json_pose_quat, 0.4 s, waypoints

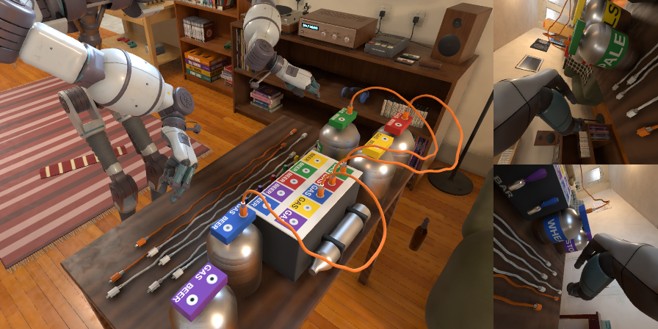R 669 -232 172, 4 -68 -73, 96 -18 22, 24, tips 22 27 153, 22 89 155, 9 54 93. L 673 449 191, 9 65 -76, -98 -7 -18, 24, tips 22 -27 153, 22 -89 155, 9 -54 92. Base. Camera 1249 -584 781, -51 59 -63, 76 65 -1
{"right": {"position": [0.669, -0.232, 0.172], "rotation": [0.304, 0.742, 0.563, -0.203], "gripper": 0.024, "thumb": [0.022, 0.027, 0.153], "index": [0.022, 0.089, 0.155], "middle": [0.009, 0.054, 0.093]}, "left": {"position": [0.673, 0.449, 0.191], "rotation": [0.292, -0.707, 0.615, 0.190], "gripper": 0.024, "thumb": [0.022, -0.027, 0.153], "index": [0.022, -0.089, 0.155], "middle": [0.009, -0.054, 0.092]}, "base": [0.000, 0.000, 0.000]}

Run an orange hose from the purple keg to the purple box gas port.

{"right": {"position": [0.613, -0.311, 0.078], "rotation": [0.356, 0.639, 0.605, -0.315], "index": [0.023, 0.089, 0.155], "middle": [0.009, 0.054, 0.092]}, "left": {"position": [0.620, 0.427, 0.078], "rotation": [0.362, -0.627, 0.617, 0.309]}}
